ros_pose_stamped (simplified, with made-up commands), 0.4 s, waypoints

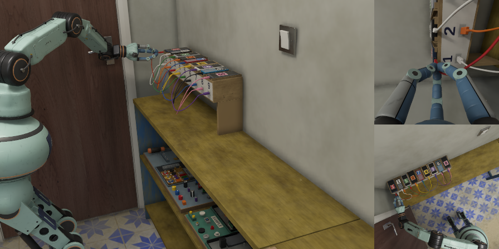R 679 435 1004, 98 -17 -13, -3 50 -87, 0, tips 0 -5 148, 6 4 148, -7 5 148. Base. Camera -34 -1595 1460, 37 85 -37, 91 -41 -5
pose: {position: {x: 0.6792, y: 0.4352, z: 1.0042}, orientation: {x: -0.323, y: 0.678, z: -0.383, w: 0.538}}
gripper: {position: 0.0000}
thumb: {thumb_x: 0.0000, thumb_y: -0.0046, thumb_z: 0.1485}
index: {index_x: 0.0056, index_y: 0.0043, index_z: 0.1483}
middle: {middle_x: -0.0066, middle_y: 0.0051, middle_z: 0.1482}
base: {forward: 0.0000, left: 0.0000, turn_left: 0.000}

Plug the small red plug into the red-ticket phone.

pose: {position: {x: 0.6863, y: 0.4345, z: 1.0039}, orientation: {x: -0.324, y: 0.677, z: -0.382, w: 0.539}}
gripper: {position: 0.0133}
thumb: {thumb_x: 0.0000, thumb_y: 0.0130, thumb_z: 0.1386}
index: {index_x: -0.0140, index_y: -0.0079, index_z: 0.1344}
middle: {middle_x: 0.0135, middle_y: -0.0075, middle_z: 0.1344}
base: {forward: 0.0000, left: -0.0001, turn_left: 0.000}
